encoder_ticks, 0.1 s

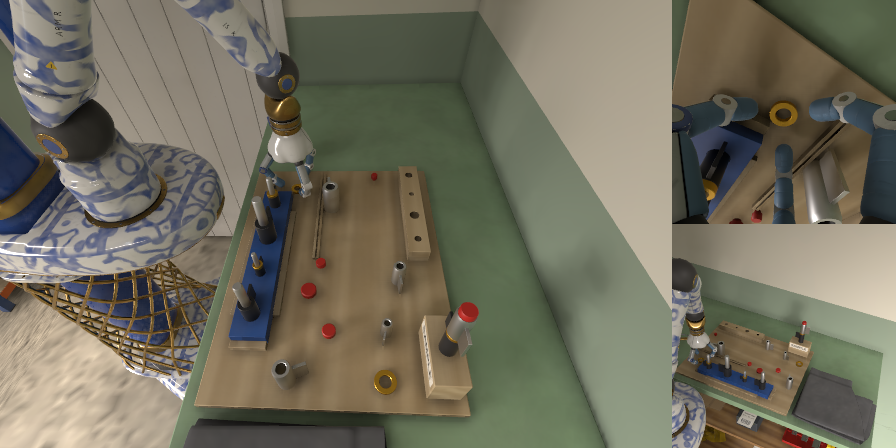R joints 10 24 28 129 -21 32 34, 395 92 880, 0 0 -100, 100 2 0, 51, tips 0 -34 138, 28 16 136, -29 17 136. Torso joints 535. Base. Camera 532 -466 1402, -6 64 -76, 100 4 -4
2156,2320,2368,3516,1804,2407,2433,51,0,-34,138,28,16,136,-29,17,136,535,0,0,2048

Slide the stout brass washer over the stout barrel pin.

2149,2321,2360,3517,1800,2401,2448,46,0,-31,133,26,15,132,-26,15,133,535,0,0,2048
